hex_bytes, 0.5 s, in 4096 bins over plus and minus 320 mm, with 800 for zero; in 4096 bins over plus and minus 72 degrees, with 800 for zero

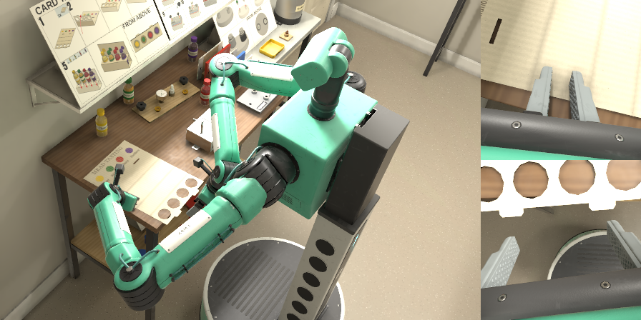R 48 1429 1131, -38 91 17, 40 0 92, 98. L -172 1441 1136, 26 73 63, 92 1 -40, 20. Base. Camera 1459, 10 73 68, 99 -13 0

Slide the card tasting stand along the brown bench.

7997E989B8008008001BF7828477D382C8027CFD05800800800
